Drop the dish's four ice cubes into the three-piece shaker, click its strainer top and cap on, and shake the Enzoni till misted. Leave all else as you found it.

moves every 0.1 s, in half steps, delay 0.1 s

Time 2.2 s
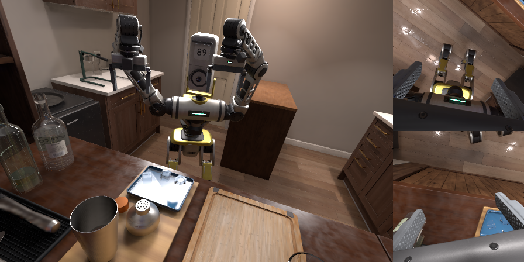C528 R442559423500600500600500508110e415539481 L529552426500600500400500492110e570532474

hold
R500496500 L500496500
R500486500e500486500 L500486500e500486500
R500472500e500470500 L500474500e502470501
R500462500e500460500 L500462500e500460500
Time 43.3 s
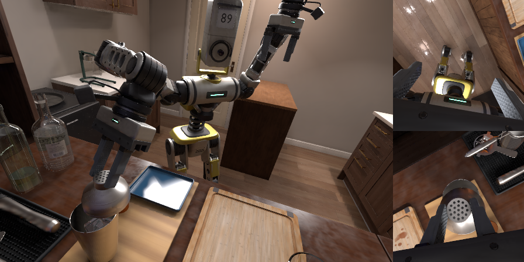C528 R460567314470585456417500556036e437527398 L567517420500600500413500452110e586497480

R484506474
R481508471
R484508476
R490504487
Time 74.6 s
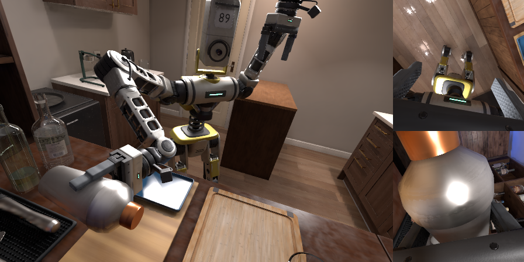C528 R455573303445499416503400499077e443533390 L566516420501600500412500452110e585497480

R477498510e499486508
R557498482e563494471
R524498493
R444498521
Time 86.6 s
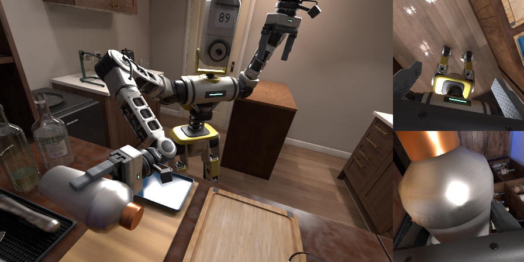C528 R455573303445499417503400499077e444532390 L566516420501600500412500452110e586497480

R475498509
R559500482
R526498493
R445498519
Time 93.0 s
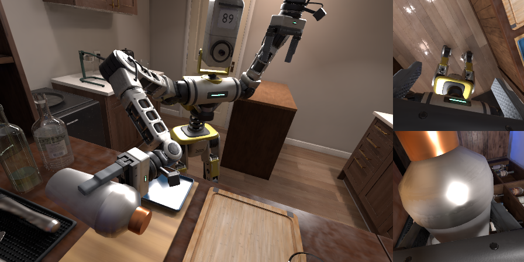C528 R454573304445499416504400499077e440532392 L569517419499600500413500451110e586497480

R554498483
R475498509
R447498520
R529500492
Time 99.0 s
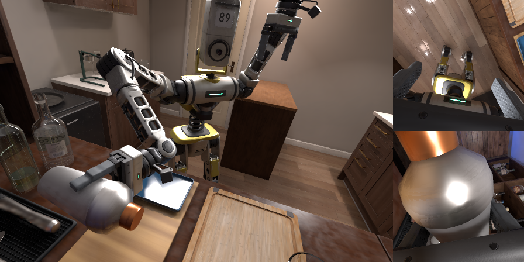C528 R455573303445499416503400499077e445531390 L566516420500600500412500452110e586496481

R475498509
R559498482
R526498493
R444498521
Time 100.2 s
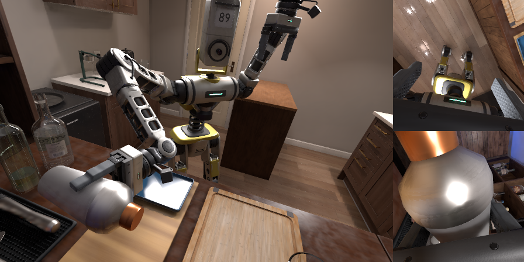C528 R456573303445499416503400499077e445531390 L566516420501600500412500452110e586496481

R475498509
R557500482
R526498493
R444498521
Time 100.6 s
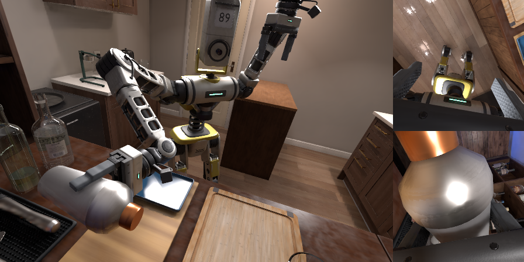C528 R455573303445499416503400499077e445531390 L566516420501600500412500452110e586496481

R477498510
R559498482
R527498491
R445498519
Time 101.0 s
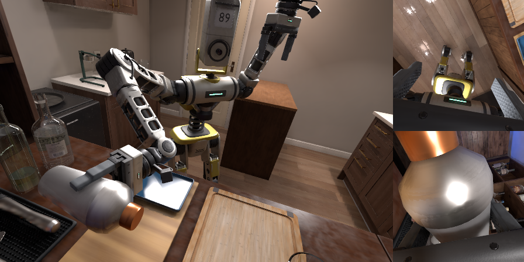C528 R456573303445499416503400499077e445531390 L566516420501600500412500452110e586496481

R475498509
R556498484
R526498493
R445500519
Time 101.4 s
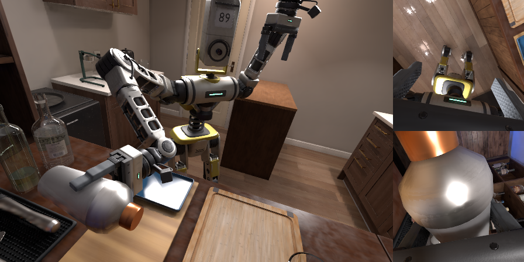C528 R455573303445499416503400499077e445531390 L566516420501600500412500452110e586496481

R475498509
R557498482
R526496493e509504493
R446500522
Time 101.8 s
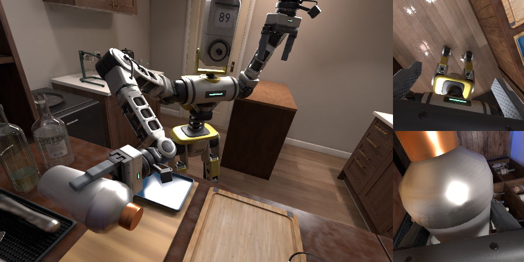C528 R452573304445499416503400499077e445531390 L565516420501600500412500452110e586496481

R477500510
R567498477
R586498474
R540500490
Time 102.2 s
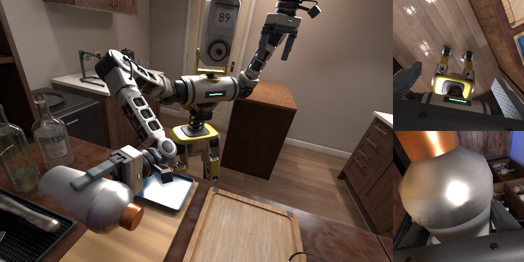C528 R456573303445499417503400499077e445532390 L566516420501600500412500452110e586496480

hold
hold
hold
hold
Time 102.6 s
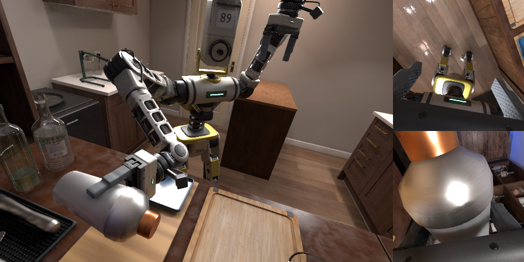C528 R461573302445499416503400499077e448532388 L567517420500600500412500452110e586497480

R497504503495500481500
R491514505486500460500
R490522504480500442500
R490526503477500428500e464516509
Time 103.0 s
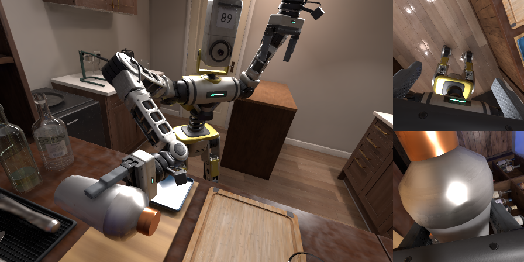C528 R460575302445503416488401504077e445534389 L567517420500600500413500452110e586497480

R490526504473500421500e469506513
R491526505472500418500e459514516
R492526503472500418500e448532516
R493526501473500421500
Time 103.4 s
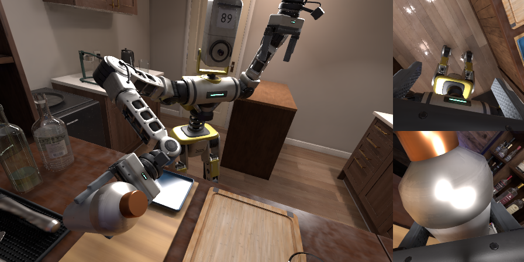C528 R459580303450515415442421520077e437538391 L567517420500600500413500452110e586497480

R495524502475500423500
R497522503478500431500
R496532505483500450500
R494544504490500470500e499496502
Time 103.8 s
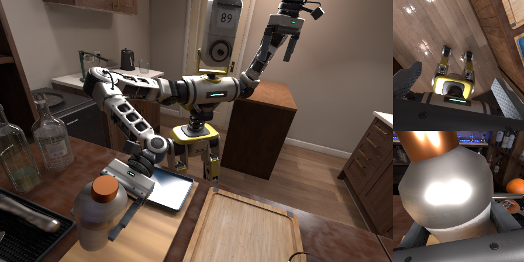C528 R457587303464524410407480532077e426547396 L567517420500600500412500452110e586497480

R494548504494500483500e532456489
R495538502494500487500e550442483
R495522502497502492500e535464488
Re512488496
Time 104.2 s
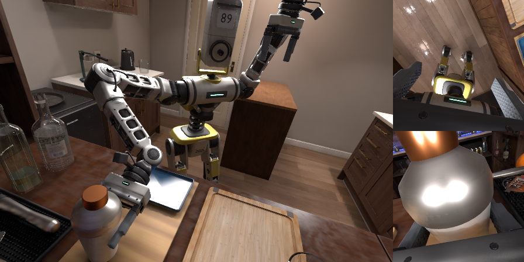C528 R456597304468524408405498532077e430542394 L567517420500600500413500452110e586497480

R499506502503500499500
hold
hold
R500508500502500501533
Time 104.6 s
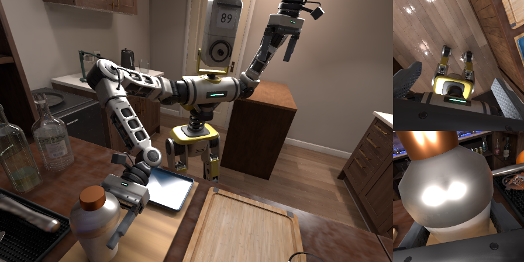C528 R455597304468523408406500533077e432540394 L567517420500600500413500452110e586497480

hold
hold
hold
R500498504
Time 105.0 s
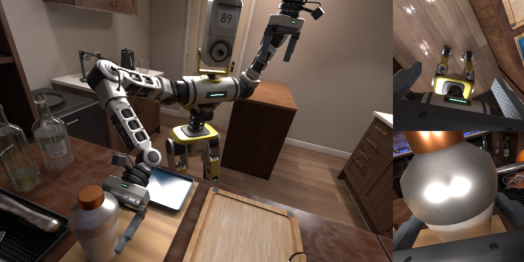C528 R455598303468524408405500533110e432541394 L567517420500600500413500452110e586497480

R505494519
R511490537
R518484557
R522476569e483482521
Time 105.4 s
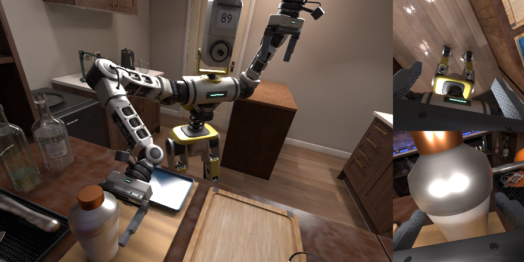C528 R457597308468524408405500533110e430540395 L567517420500600500413500452110e586497480

R524466574e484478524
R524460574e486478525
R521460566e489480523
R518460557e491480522
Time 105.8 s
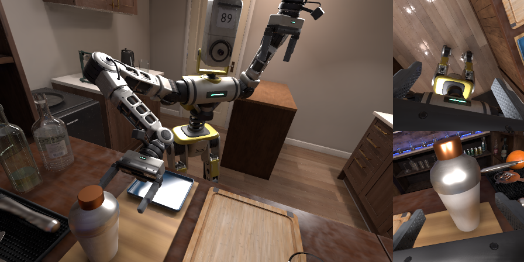C528 R462590324468524408405500532110e426536400 L567517420500600500412500452110e586497480

R514468546e495482517
R510478534
R506488517
hold
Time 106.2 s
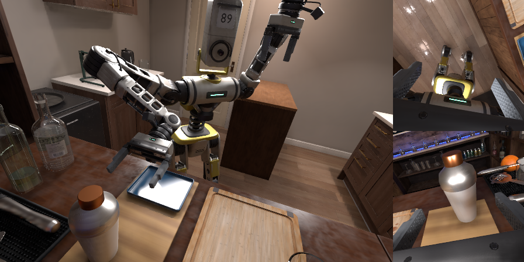C528 R466583334468524408405500533110e425532404 L567517420500600500412500452110e586497480

hold
hold
hold
hold
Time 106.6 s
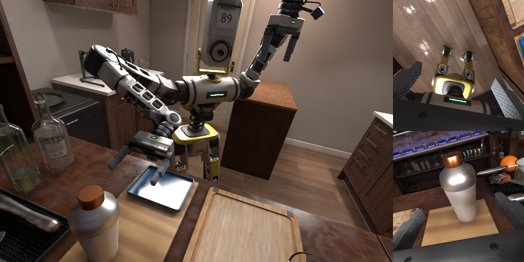C528 R466582335468524408406500533110e425532405 L567517420500600500412500452110e586497480

R496500499
hold
hold
hold
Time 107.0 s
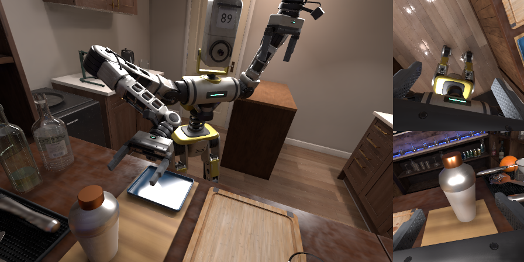C528 R466582335468524408406500533110e424532405 L567517420500600500413500452110e586497480

hold
hold
hold
hold
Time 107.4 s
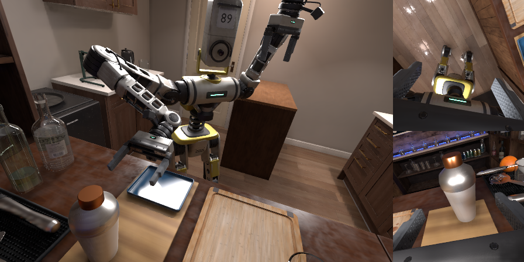C528 R466582335468524408406500533110e424532405 L567517420500600500413500452110e586497480

hold
hold
hold
hold
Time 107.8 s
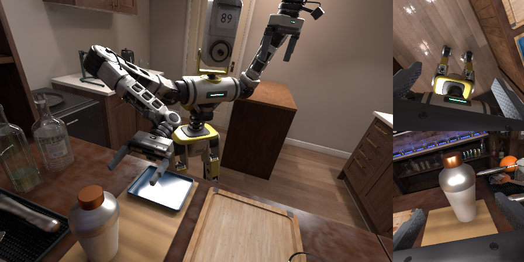C528 R466582335468524408406500533110e424532405 L567517420500600500413500452110e586497480

hold
hold
hold
hold
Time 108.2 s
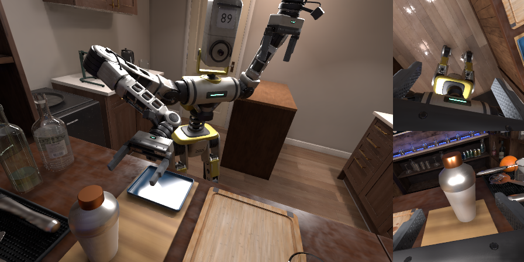C528 R466582335468524408406500533110e424532405 L567517420500600500413500452110e586497480

hold
hold
hold
hold
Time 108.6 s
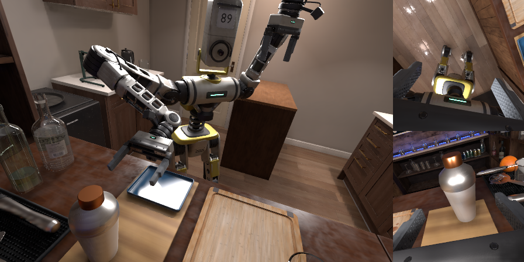C528 R466582335468524408406500533110e424532405 L567517420500600500413500452110e586497480

done
